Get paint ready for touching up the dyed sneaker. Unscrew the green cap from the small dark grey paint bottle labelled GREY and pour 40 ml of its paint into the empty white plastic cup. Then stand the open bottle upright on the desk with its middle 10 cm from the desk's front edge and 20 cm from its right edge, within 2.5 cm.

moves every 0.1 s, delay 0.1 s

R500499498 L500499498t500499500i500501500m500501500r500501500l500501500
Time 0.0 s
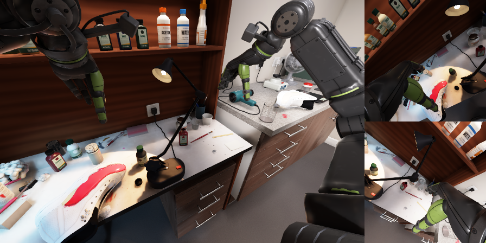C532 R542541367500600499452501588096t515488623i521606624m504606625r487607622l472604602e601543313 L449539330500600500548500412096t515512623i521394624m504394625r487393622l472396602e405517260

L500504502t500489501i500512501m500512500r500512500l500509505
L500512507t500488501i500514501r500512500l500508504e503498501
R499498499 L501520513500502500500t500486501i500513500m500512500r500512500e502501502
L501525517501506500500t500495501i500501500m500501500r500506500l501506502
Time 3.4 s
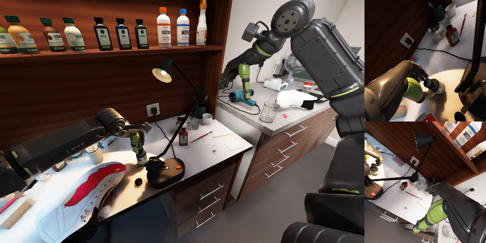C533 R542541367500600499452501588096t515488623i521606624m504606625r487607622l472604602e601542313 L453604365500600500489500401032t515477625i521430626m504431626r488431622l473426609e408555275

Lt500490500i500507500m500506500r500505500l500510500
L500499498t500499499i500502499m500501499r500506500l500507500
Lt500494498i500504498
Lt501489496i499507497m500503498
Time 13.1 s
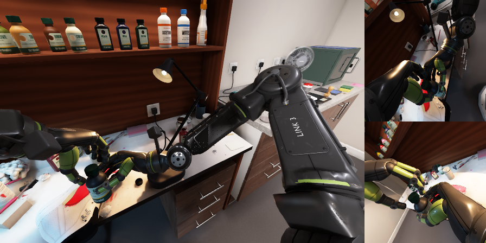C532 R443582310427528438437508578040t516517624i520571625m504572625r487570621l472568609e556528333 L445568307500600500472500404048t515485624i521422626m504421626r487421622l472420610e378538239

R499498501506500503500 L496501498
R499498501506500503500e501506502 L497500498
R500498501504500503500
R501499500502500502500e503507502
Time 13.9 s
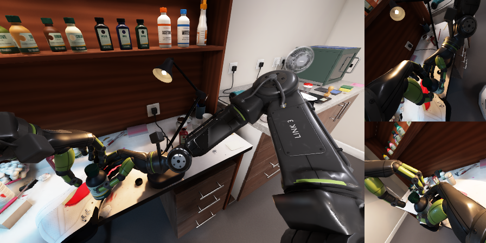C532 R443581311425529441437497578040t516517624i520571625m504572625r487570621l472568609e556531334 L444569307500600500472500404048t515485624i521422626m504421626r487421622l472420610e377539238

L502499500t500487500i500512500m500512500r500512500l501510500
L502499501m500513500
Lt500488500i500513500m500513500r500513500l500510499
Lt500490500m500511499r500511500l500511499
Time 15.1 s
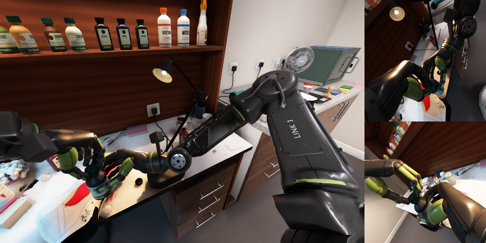C532 R443582311425529441437497578040t515517624i520571625m504572625r487570621l472568609e556531334 L444569308500600500472500404020t515470624i522434626m504436626r487442621l472440609e378539238

Lt503477492
Li499517495m500508497
Lt503476491i498517494
Lt503475491m501509497
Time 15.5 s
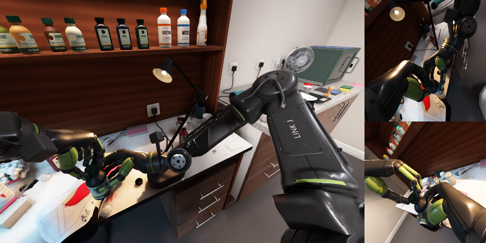C532 R443582311425529441437497578040t515517624i520571625m504572625r487570621l472568609e556531334 L444569308500600500472500404020t515470624i522435626m504436625r487443621l472440609e378539238

L500499499500499500500i498518494
L500499499500494500500t504473489m501509496
L501499499500487500500t504472489i499519493
L501499499500477500500
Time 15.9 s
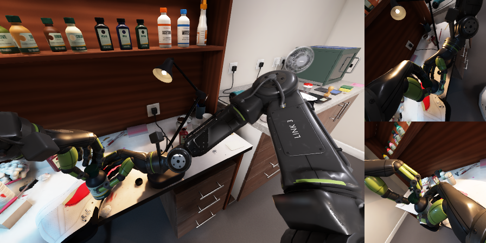C532 R443582311425529441437497578040t515517624i520571625m504572625r487570622l472568609e556531334 L444569308500600500478500402020t514470624i521434626m504436626r487443621l472440609e378538239

L501498499500468500500t506471488i499520493m500510496e513478511
L501498500500459500500
L501498500500453500500
L500498501500450501500t514471488i499517494m501512495e534469528
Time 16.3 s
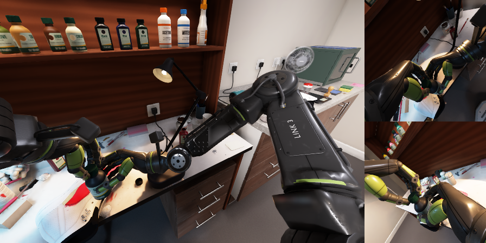C532 R443581310425529440437497577040t515517624i520571625m504573625r487570622l472568609e556531334 L445569308501600500529500404019t507470623i521437625m504434626r487443621l472440609e386528246

L500498500499449501500e542455520
L500498500500450500500t516471489i498515495e549447510
L500498499500450500500t510471488i498518493m500511496e553453508
L500498499500450500500e547472513
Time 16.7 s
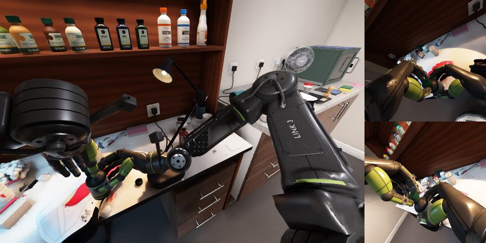C532 R443582311425529440437497578040t515517624i520571625m504573625r487570622l472568609e556531334 L444569308500600500587500451020t517470624i521435626m504436625r487443621l472440609e406508252

R500499499 L500498500500450500500t503471488i499520493m500508497e543483514
L499499501500450500500e537492515
L499498500501450500500
L499498499500451500500
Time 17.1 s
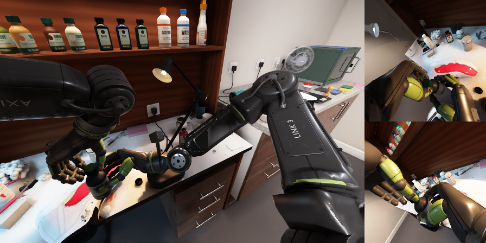C532 R443581311425529441437497578040t515517624i520571625m504572625r487570621l472568609e556531334 L444568308500600500597500524019t518470624i521435626m503437625r487443621l472440609e422504259

L498499498500451499500
L498499499500451500500
L498499499500450500500t502471488e505507509
L499499498501451500500
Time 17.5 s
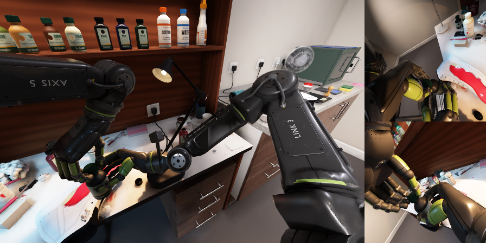C532 R443581311425529441437497578040t515517624i520571625m504572625r487570621l472568609e556531334 L444568308500600499554501584019t517470624i521435626m503437625r487443621l472440609e425508265

L499498498501451500500
L498499497500450499500e480509499
L498499498500450499500e472510494
L498499498500451500500e465510488
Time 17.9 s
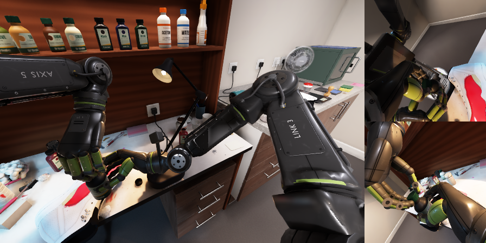C532 R443582311425529441437497578040t515517624i520571625m504572625r487570621l472568609e556531334 L444568308500600500492500600019t515470624i521435626m503436626r487443621l472440609e421510265

L499499497500451500500t504472489m501510496e461509482
L500499497501450500500e460506475
L500499497501450500500
Rm500490496 L501498497501450499500
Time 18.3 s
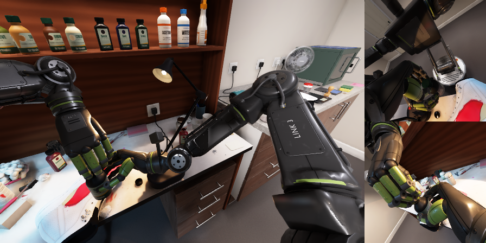C533 R443582311425529441437497578040t515517624i520571625m504572625r487570621l472568609e556531334 L443568308499600499420500560019t514470624i521435626m503436626r487443621l472440609e402513254

L501497497501451500500
L501497498501456500500e484489463
L501496498501462500500
L501496498501470500500e492492474
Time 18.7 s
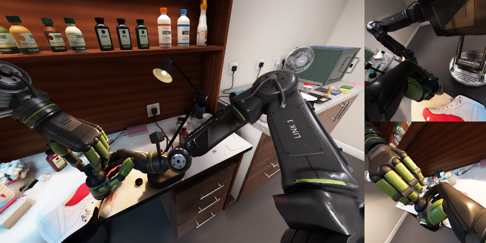C532 R443581311425529441437497578040t515517624i520571625m504572625r487570621l472568609e557531334 L444567308500600499400500495019t515470624i521435626m503436626r487443621l472440609e396507238

L501496499501478500500e492497482
L501497499500488499500e494501491
L500498499
hold
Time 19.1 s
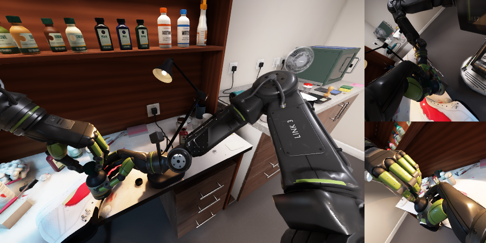C532 R443582311425529441437497578040t515517624i520571625m504572625r487570621l472568609e556531334 L444566308501600499405500468019t515470624i521435626m503436626r487443621l472440609e394507234

hold
Rt501531492i501484496m500491497r501496499 L501492499t504475491i499518494
Rt500526494i501487497m500492498 L501485499t503479493i499516495m501508497
Rt500523495i500488498m501493498r501497499 L501479499t503482494i499514495
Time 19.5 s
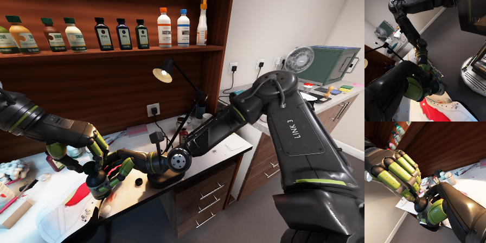C532 R443582311425529441437497578040t515517624i521571625m503572625r487570621l472568609e556531334 L444564307501600500405501468020t515470624i521435626m503436626r487443621l472440609e394506233

R502499499t500521496i500490498 L500478499t503484495i499513496m501507497
R510499500499498498500t500519496m500494498r500498500 L500484499t502486496i499512497m501506498
R520499502498495497500t500518497i500491498 L501494499500501501500t502486496i499511497
R528499503498493497500t500517497i500492498r500498500 L501501499500507501500t501487496m501505498
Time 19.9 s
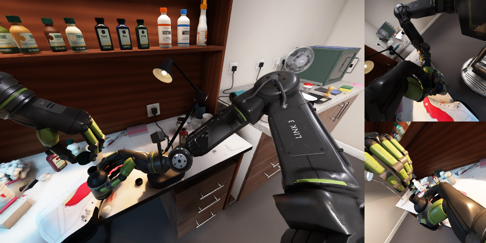C532 R446582311427530439435499576041t515516624i521571625m504573625r488571622l472568609e563534334 L444557308501600500405500468021t515471624i521435626m504436625r487443621l472440609e395504232

R533501503499492496500m500495499 L501505499500513500500t501487497
R535504505500494495500t500516498i500493499e556557486 L501507500500517500500t501488497i500510497
R538507506502496494500e550555480 L501507500500521500500m500504498
R542509504503496494500e545537474 L500509500500527500500m500504499
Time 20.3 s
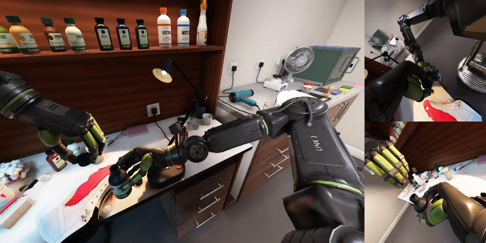C532 R458583312434533432429505570041t515516624i521571625m504573625r488571622l472568609e581549330 L444559307500600500401500484021t515472624i521435626m504436625r487443621l472440609e395507237

R546512506505497492500 L500511500500533500500i499509498
R546515509506499490500 L500514501500536500500
R545516515507501489500 L500513502500537500500
R541516521507502487500 L499514502500537500500
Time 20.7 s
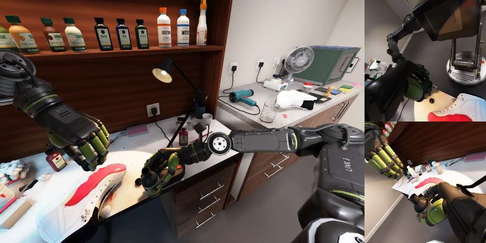C532 R481590317442546433428510569041t515516625i521571626m504573625r488571622l472568609e602559314 L444565308500600500407500538021t515472624i521435626m504436626r487443621l472440609e398516253

R537515527508504485500 L499514503500537500500e521513530
R533514533508505485500 L499514504500537500500
R531512538506506485500 L499513505500537500500
R528510541505506487500t501515497 L499513507500538500500
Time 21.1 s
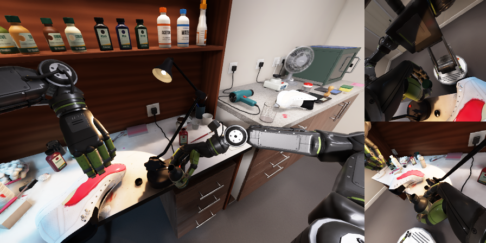C532 R496597328449562441434516574041t515516625i521571626m504573625r488571622l472568609e607558308 L444571310500600499437501577021t515472624i521435626m504436626r487443621l472440609e405521263

R526508543504506489500i499493498 L499513508501538501500e527505520
R524507545503505493500 L499512508501537501500e534491514
R524505546502505496500t500515498 L498511509500537500500e538486510
R522503543504509497500 L498511511500537500500e535491509
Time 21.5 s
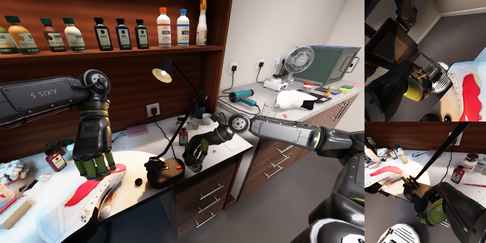C533 R510602350455573449445522581041t515516624i521572625m503573625r488571622l472568609e606558309 L443578314500600500496500600021t515472624i521435626m504436626r487443621l472440609e421521272

R519500539507515496500 L498510513500537500500e525499508
R518499537509520496500 L497510514500538500500e514506508
R517498537510523497500 L496510515500538500500e506509506
R517497539511523499500 L497509516500537500500e500513506
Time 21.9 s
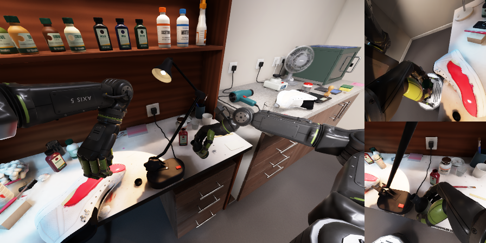C533 R518604369449580468467516593041t515516624i521572625m503573625r488571622l472568609e607558308 L442583321500600499550501587021t515472624i521435626m504436626r487443621l472440609e427523275

R519496541511523500500 L497509517500537500500e494516506
R521496543511523501500 L496509519501537499500e488519505
R521495544512522501500 L496509520501537499500e485522504
R521494543512521500500 L495508521501537500500e485522503
